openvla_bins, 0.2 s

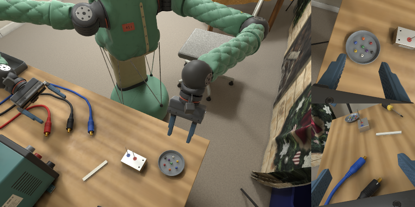R -386 16 733, 83 55 6, -46 75 -46, 110. L 79 105 654, -20 91 37, -90 -32 30, 55. Camera 704, -4 -61 -79

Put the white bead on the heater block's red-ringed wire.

128 128 128 128 128 128 255 122 154 142 139 147 143 36
